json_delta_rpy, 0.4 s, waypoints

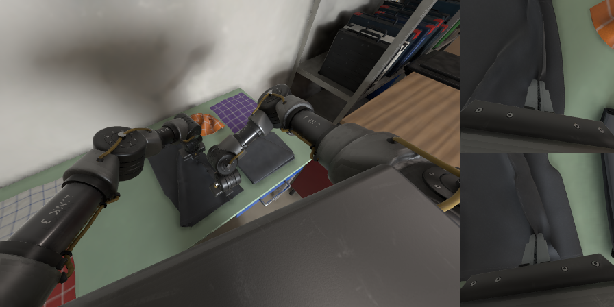R 391 -95 819, 25 5 -97, 21 -98 0, 2. L 602 -21 818, 25 5 -97, 22 -98 1, 2. Base. Head -22 56. Camera 115 -27 1517, 52 -21 -83, -37 -93 0

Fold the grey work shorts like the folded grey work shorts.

{"right": {"position": {"x": 0.5, "y": 0.2, "z": -0.9}, "rotation": {"roll": -0.3, "pitch": 0.1, "yaw": -0.1}, "grip": 0.01}, "left": {"position": {"x": 0.8, "y": 0.9, "z": -1.9}, "rotation": {"roll": 0.3, "pitch": -0.1, "yaw": 0.0}}}
